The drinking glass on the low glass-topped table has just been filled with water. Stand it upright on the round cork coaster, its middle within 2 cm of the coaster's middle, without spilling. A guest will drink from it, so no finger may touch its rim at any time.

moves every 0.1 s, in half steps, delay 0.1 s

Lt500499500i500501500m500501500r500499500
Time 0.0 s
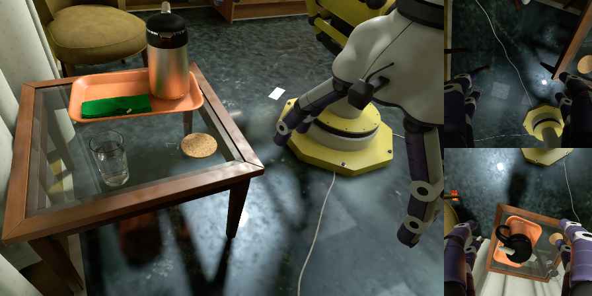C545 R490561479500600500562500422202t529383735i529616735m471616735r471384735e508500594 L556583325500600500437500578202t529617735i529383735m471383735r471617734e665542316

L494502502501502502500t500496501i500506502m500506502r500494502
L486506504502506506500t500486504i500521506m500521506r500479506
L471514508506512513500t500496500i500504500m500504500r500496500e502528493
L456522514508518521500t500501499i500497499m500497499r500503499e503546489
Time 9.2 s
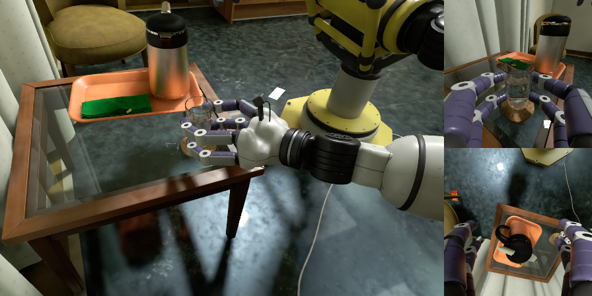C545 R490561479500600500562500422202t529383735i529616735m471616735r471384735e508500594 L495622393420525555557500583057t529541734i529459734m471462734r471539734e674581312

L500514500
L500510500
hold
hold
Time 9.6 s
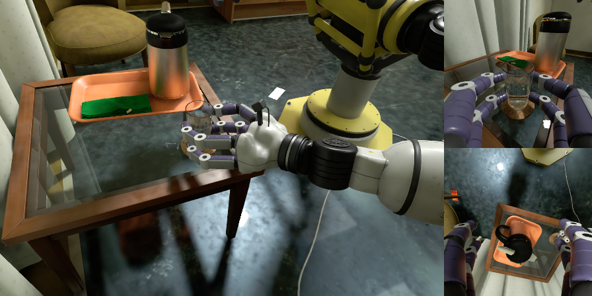C545 R490561479500600500562500422202t529383735i529616735m471616735r471384735e508499594 L495624393421525555557500582057t529541734i529459734m471462734r471539734e673582312

hold
hold
hold
Lt500485496i500524493m500523493r500478494
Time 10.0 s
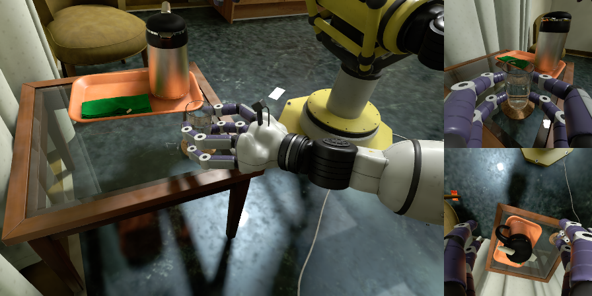C545 R490561479500600500562500422202t529383735i529616735m471616735r471384735e508499594 L495624393421526555557500582057t529541734i529459734m471462734r471539734e673582312

Lt500499500i500501500m500501500r500499500
Lt500502500i500498500m500498500r500502500
Lt500504500i500496500m500496500r500504500
Lt500510500i500490500m500488500r500511500
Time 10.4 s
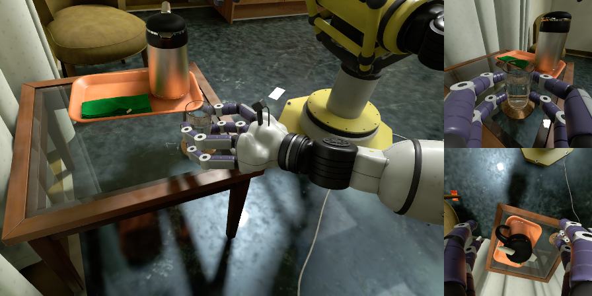C545 R490561479500600500562500422202t529383735i529616735m471616735r471384735e508499594 L495624393421526555557500582062t529544734i529456735m471459734r471541734e673582312

Lt500513500i500487500m500484500r500515500
L500502500t500508500i500491500m500489500r500511500
Lt500502500i500496500r500505500
hold
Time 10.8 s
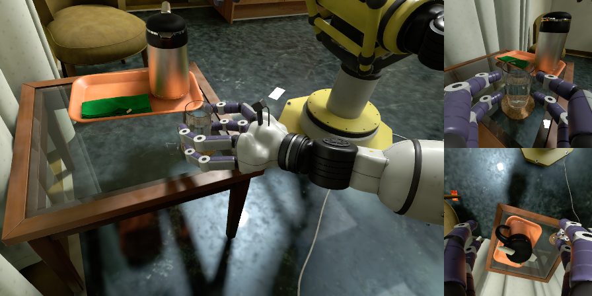C545 R490561479500600500562500422202t529383735i529616735m471616735r471384735e508499594 L495624393421526555557500582085t529556734i529445735m471445734r471555734e673582312

Li500501500
L503500497t500502500i500498500m500497500r500502500
L511500493
L525498483t500505500i500495500m500495500r500505500
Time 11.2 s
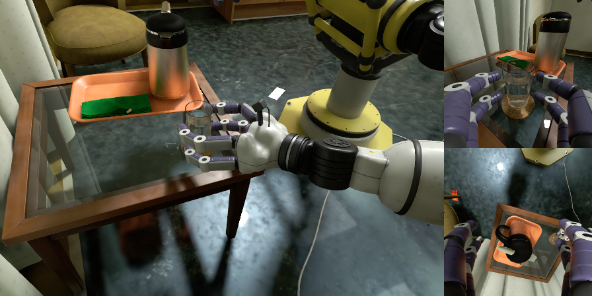C545 R490561479500600500562500422202t529383735i529616735m471616735r471384735e508499594 L496624392421526555557500582085t529555734i529445735m471444734r471555734e674582312

L540498473
L556494460499500498500t500506500i500494500m500495500r500506500
L566488454497500497500
L572478450496502493500t500505500i500494500m500494500r500506500
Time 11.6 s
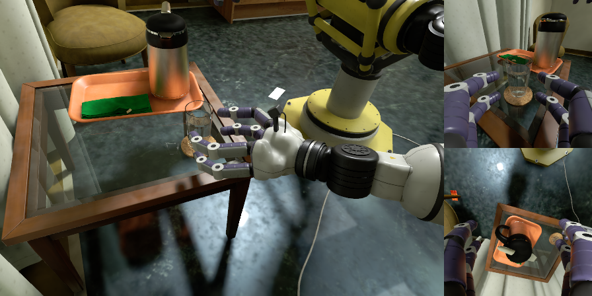C545 R490561479500600500562500422202t529383735i529616735m471616735r471384735e508500594 L505624386420527554556500583096t529561734i529439735m471440734r471561734e683580313

L570468451493502489500i500496500
L562462455491502488500t500505500i500494500m500494500r500506500
L552460463493502489500i500496500
L540466473496502491500t500506500i500494500m500495500r500505500
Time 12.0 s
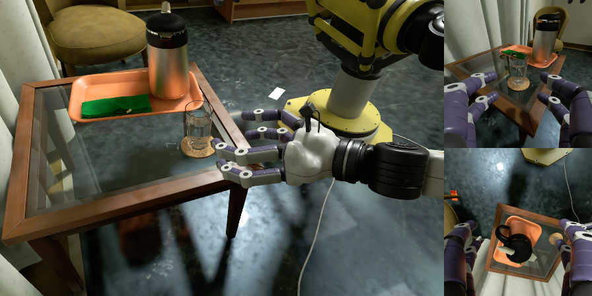C545 R490561479500600500562500422202t529383735i529616735m471616735r471384735e508500594 L519617376422534553556500583107t529566734i529434735m471434734r471566734e699574317

L525476483i500496500m500496500e525496508
L512486491e509504504
hold
hold
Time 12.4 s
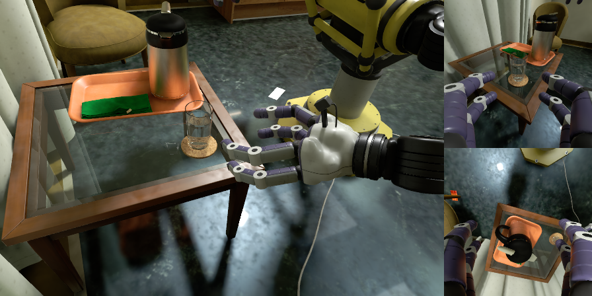C545 R490561479500600500562500422202t529383735i529616735m471616735r471384735e508500594 L524613373424537553557500582116t529571734i529429735m471430734r471570734e706572319

hold
hold
hold
hold
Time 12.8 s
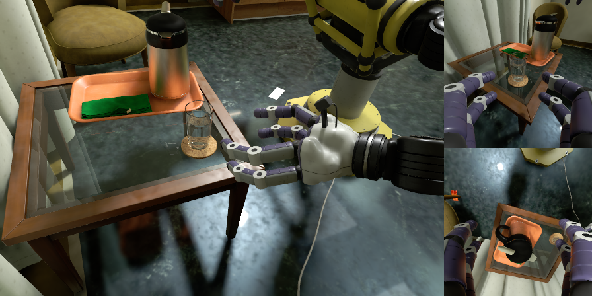C545 R490561479500600500562500422202t529383735i529616735m471616735r471384735e508500594 L524613373424537553557500582116t529571734i529429735m471430734r471570734e706572319

hold
hold
hold
hold
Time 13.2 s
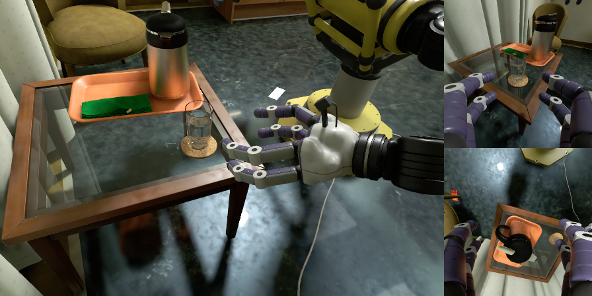C545 R490561479500600500562500422202t529383735i529616735m471616735r471384735e508500594 L524613373424537553557500582116t529571734i529429735m471430734r471570734e706572319

hold
hold
hold
hold
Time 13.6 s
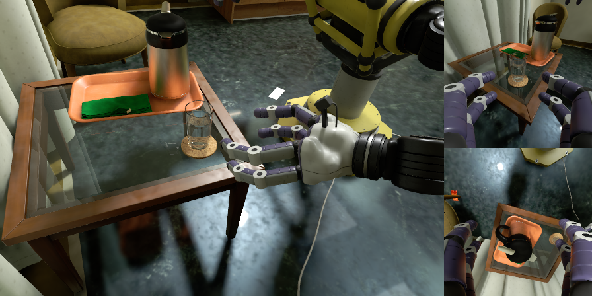C545 R490561479500600500562500422202t529383735i529616735m471616735r471384735e508500594 L524613373424537553557500582116t529571734i529429735m471430734r471570734e706572319

done
